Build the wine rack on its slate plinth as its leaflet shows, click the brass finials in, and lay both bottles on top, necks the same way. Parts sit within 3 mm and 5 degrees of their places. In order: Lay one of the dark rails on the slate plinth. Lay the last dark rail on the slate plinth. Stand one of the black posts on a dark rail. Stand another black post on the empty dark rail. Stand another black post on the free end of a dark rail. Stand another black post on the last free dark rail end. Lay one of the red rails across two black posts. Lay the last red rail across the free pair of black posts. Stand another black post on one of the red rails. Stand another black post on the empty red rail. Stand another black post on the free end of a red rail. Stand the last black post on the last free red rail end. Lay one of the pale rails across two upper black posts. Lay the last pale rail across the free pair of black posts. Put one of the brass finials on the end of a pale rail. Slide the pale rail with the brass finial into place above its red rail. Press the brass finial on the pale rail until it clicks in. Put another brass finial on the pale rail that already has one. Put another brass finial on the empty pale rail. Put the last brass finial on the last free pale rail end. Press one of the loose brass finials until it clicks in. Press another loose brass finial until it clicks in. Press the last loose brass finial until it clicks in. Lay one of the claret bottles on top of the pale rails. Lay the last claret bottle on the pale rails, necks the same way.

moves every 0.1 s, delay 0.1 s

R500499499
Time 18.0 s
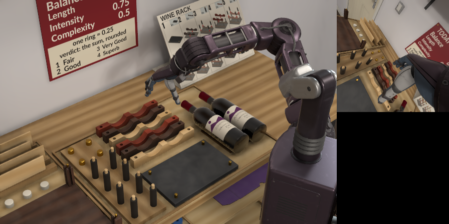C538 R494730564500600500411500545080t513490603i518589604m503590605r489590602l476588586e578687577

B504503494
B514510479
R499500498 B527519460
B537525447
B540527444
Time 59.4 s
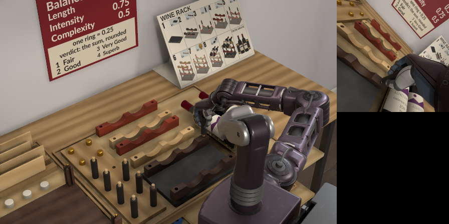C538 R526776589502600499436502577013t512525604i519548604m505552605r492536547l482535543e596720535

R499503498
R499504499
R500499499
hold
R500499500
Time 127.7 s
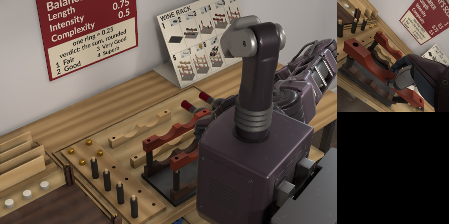C538 R525759546502600500436502577017t513525605i519554605m506554605r492536547l482535543e596679534

R499504499
R500505499
R499505499
R499505499e499505499
R499506499e501507498
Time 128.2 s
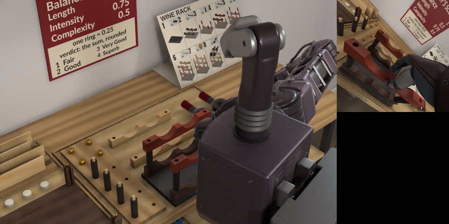C538 R525762546502600500436502577017t513525605i519554605m506554605r492536547l482535543e595681535

Re503508496
hold
R500500499
hold
hold
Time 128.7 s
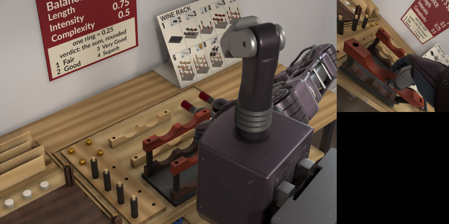C538 R525763546502600500436502577017t513525605i519554605m506554605r492536547l482535543e596683534

hold
Rt501518494i500492498
R499498499t500508498i500496499m500496499
Rt500499500i500501500m500501500
R499497499t500497500i499503500m500503500
R500492499t500496500i499505500m500504500
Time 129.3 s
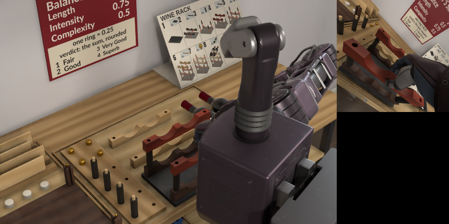C538 R525763546502600500436502577019t513523605i519556605m506555605r492536547l482535543e596683534

R499484499t500492500i500508501m500507500r500499502l500499501
R494476499t500494500i501505501m500505500r500499503l500498504
R486474499i501502500l500499503
R471480501m499501500r500499505l501498503
R456489502l501500504
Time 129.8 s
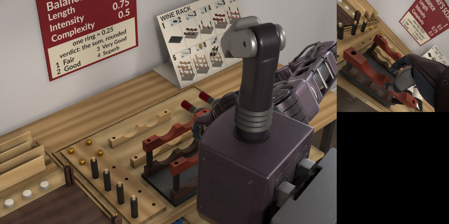C538 R522754546502600500436502577033t512516605i519562605m506562605r492535550l482533546e596681534

R443498503r500499504
R438502503
R437503502501500501500r500500502
R437502502l500500501
R439503502
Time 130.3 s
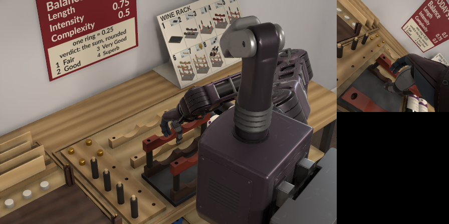C538 R495754547502600500436502577033t512516605i520562605m505562605r492534555l482533549e571693541

R438503502
R438503502
R438502502501500501500
R439504502
R440507502
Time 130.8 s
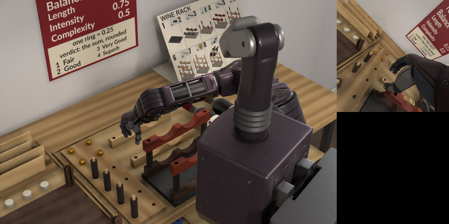C538 R465755549502600500436501577033t512516605i520562605m505562605r492534556l482533550e543699540

R444514502
R450521502501500502500
R462529501
R476532500
R489528500
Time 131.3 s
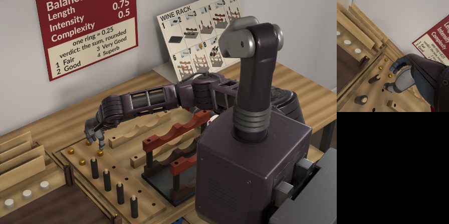C538 R441765550501600500436500577033t512516605i520562605m505562605r492534556l482533550e521705529

R496520500
R500510499
R501504499
R501500499500500500500
hold
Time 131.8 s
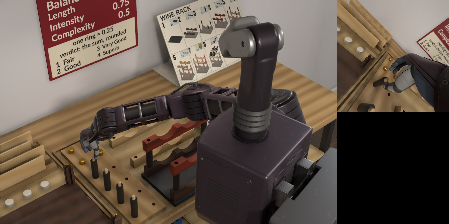C538 R439772550500600500436500577033t512516605i520562605m505562605r492534556l482533550e519707527

R500499499
hold
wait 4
R501499498
hold
hold
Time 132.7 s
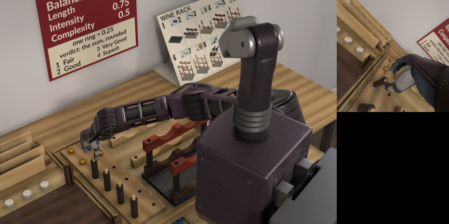C538 R439772550500600500436500577033t512516605i520562605m505562605r492534556l482533550e519707527

hold
R501506499
R501513499
R501522499
R501528499
R501530499
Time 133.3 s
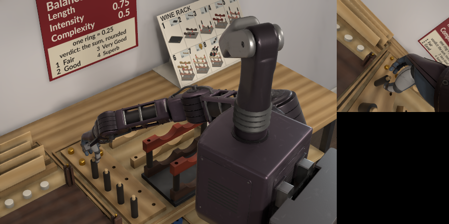C538 R440778550500600500436500577033t512516605i520562605m505562605r492534556l482533550e517710524

R500526499t500506500i500496500m500495500
R500518499
R500512498t500506500i500496500m500495500
Rt500505500i500496500m500495500
R501502499t500505500i500496500m500495500
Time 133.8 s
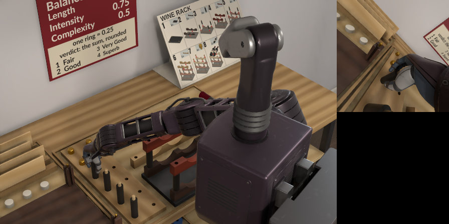C538 R440788550500600500436500577023t513522605i520558605m505557605r492534556l482533550e514714518

Rt500505500i500496500m500495500
Rt500503500i500496500m500499500
R500499498t500500499i500496500
Ri500496500m500500499
Rt500506499i500499500m500497499
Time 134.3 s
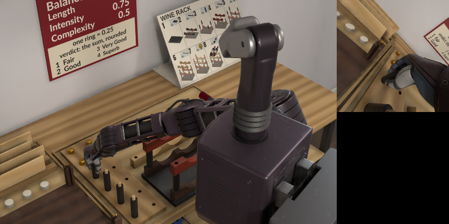C538 R440788550500600500436500577017t513524605i520553605m505555606r492534556l482533550e514714518

Rt501513497i500498499m500494498r500500498l500500499
Rt501514496l500500498
R500495499t501512497i499496499m500493498r500500497
R500488499i499495498l501500498
R501477500m500492497r500500498l501500498
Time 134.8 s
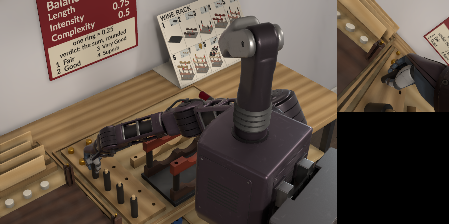C538 R440787550500600500436500577014t513527604i520553605m505555606r492534553l482533548e515713519

R504467501r500500498
R512459504t501512496r500500498l500500498
R524456509t501513496r500500498l500500498e535483530
R536459514t501515495i499495499m500492497r500500498
R544466518t501515495i499494498m500491496r499500498l500500498
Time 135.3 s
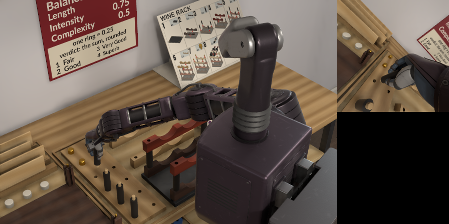C538 R445770553500600501436500577014t513527605i520552605m505554606r492534550l482533545e528706532

R550472521499500500500r499501498
R552476522l500501499
R552479522l500501499
R553479522
R552479522r500501499l500501499
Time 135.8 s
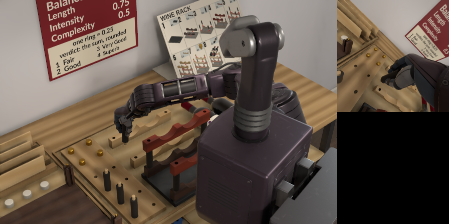C538 R469758564500600500436500577013t513527605i520552605m506554605r491535548l482534544e553697541

R552479522
R552480522
R553480522
R553480522
R552479522
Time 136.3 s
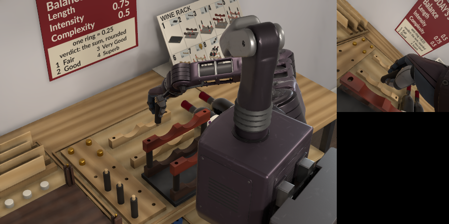C538 R495748575500600500436500577013t513527605i520552605m506554605r491535547l482535543e576687541

R551479522
R551480522
R548484521
R542491517
R531502512
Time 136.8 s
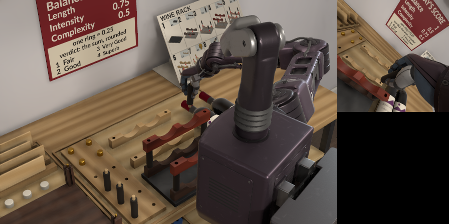C538 R519740586500600500436500577013t513527605i520552605m506554605r491535547l482535543e593679536

R519515508
R509522504
R503521501
R500513499
R499506498
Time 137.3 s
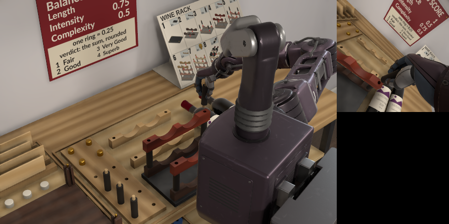C538 R527747590500600499436500577013t513527605i520552605m506554605r491535547l482535543e594680536

hold
hold
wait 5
R500501498500500499500
R501503498500500497500
R500504498
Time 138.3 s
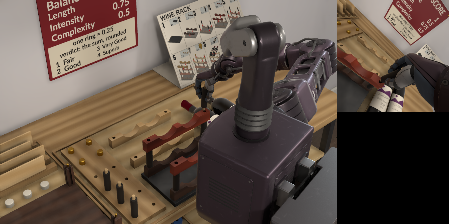C538 R527748589501600500436501577013t513527605i520552605m506554605r491535547l482535543e593680536

R500503499
R500502499
R500502498
R499502498
R499502498
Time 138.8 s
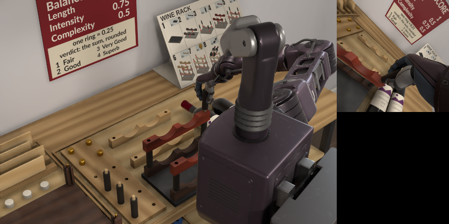C538 R527750589503600499436502577013t513527605i520552605m506554605r491535547l482535543e593681536

R499504499
R499505499
R499506499
R500505499
R500503499
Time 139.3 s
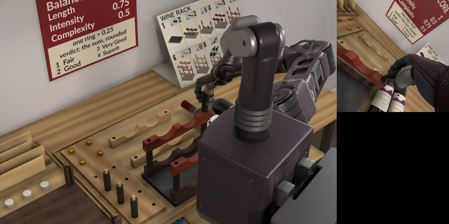C538 R527752589503600499436502577013t513527605i520552605m506554605r491535547l482535543e592682536

hold
hold
Rt501511497i499496499m499493498r500501500
Rt500504499i500499500m500498499
Rt500499500i500501500m500501500r500499500
R499497499t500497500i500503500m501503500r500499500
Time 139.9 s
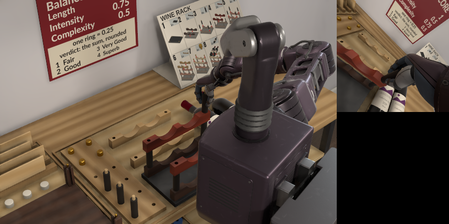C538 R527752589503600499436502577015t513526605i520552605m506555606r492536547l482535543e592682536

R500491499t500495500i500505500m500505500
R500482498t500490499i500510500m500509499r500499503l500499503
R500470498t500492500i500507501m499506500
R499460498500499500500i500504500m500503500r500499506l501498505
R496458496t499499500l500500503
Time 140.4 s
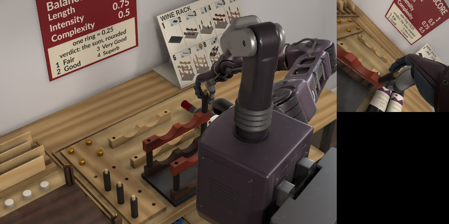C538 R527745589502600500436502577033t513517604i520562605m505563605r492534550l482534545e594678535

R492465492499497500500m500499500
R484481483499495500500r500500502l500500501
R474495474500491500500i500501500r500500502l500500501
R466509465500489500500
R461517461500487500500l500500501
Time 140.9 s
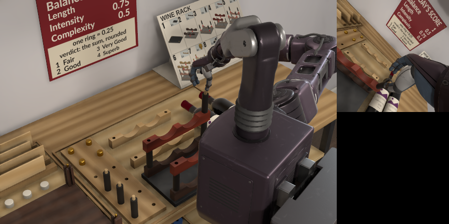C538 R520734582502600500429502571033t512517604i520562605m505562605r492534555l482534548e594678536

R459521458500486501500l501499502
R458521458500486501500e479512509
R459521458499486501500
R458520458500486501500
R459521458500486500500
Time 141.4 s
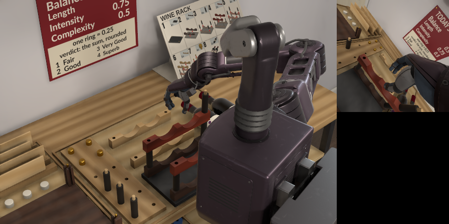C538 R501743563501600500415501553033t512517604i520562605m505562605r492534555l482533550e583684540

R459521458500486500500
R460521458499486500500
R460521458500486501500
R459521458500486501500
R459521459500487501500
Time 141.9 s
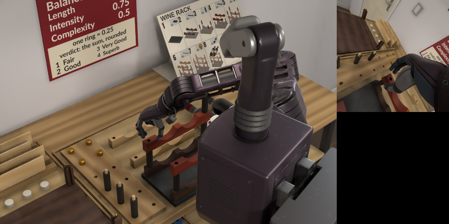C538 R481754543501600500405501532033t512517604i520562605m505562605r492534555l482533550e566695542

R460522459500487501500e459519496
R462522461500487501500
R469525467500489501500
R478527476500492500500
R488524486
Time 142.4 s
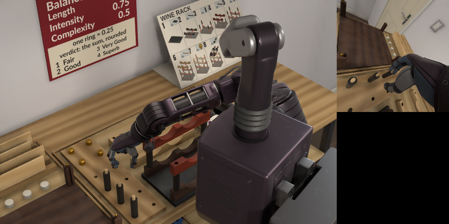C538 R464766525500600500401500512033t512517604i520562605m505562605r492534555l482533550e548704538

R495518493500498500500
R499509498
hold
hold
hold
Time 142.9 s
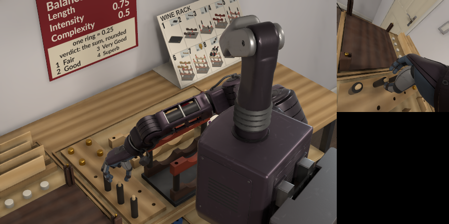C538 R462772523501600500400501509033t512517604i520562605m505562605r492534555l482533550e546707537

hold
R501506499500500501500
R501513500
R501522500
R500527500
R500530499501500500500
R500526499t500505500i500496500m500495500
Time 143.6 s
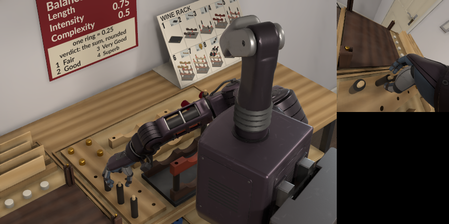C538 R462781523500600499400500509033t512517604i520562605m505562605r492534555l482533550e545712534

R500519498
R500512498i500496500m500495500
R500506499t500504500i500496500m500495500
Rt500504500i500496500m500495500
Rt500504500i500496500m500495500
